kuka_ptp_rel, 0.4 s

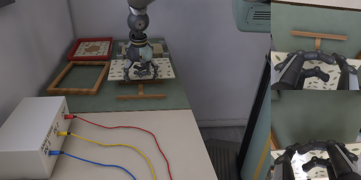R joints 100 6 -112 86 -65 14 -25, 520 33 72, -4 8 -100, -96 -28 2, 90, tips 0 -55 145, 23 -22 97, 0 53 146, -23 -22 97. L joints 105 50 -117 118 -68 3 -7, 457 236 73, -1 -8 -100, 95 30 -3, 90, tips 0 55 145, 23 22 98, 0 -52 147, -23 22 98. Torso joints 759. Base. Camera 244 996 497, 26 -81 -52, -96 -28 -4

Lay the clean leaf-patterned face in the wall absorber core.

R: PTP_REL {A1 2.60, A2 11.07, A3 -4.19, A4 4.48, A5 1.76, A6 1.08, A7 -7.17}
R: GRIP(90.0)
L: PTP_REL {A1 -2.45, A2 -14.65, A3 3.63, A4 -6.29, A5 0.73, A6 1.34, A7 9.11}
L: GRIP(89.7)
